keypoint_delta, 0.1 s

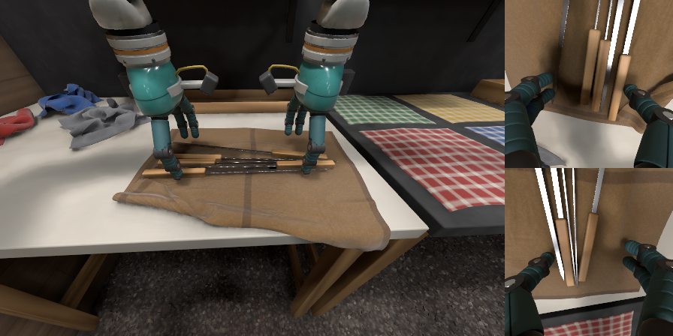R 93 177 280, -1 99 14, -4 -14 99, 92, tips 0 -55 146, 12 54 147, -12 54 147. L -131 177 267, 0 99 14, 5 14 -99, 92, tips 0 56 145, 12 -54 146, -12 -54 146. Base. Head -3 40. Camera 211, 0 64 77, 100 0 0

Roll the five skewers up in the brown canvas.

R500505500500501495500499504t500500500i500501500m500500501 L499506500501500496501498504t500500500i500500500m500500500 B500500500 E501499
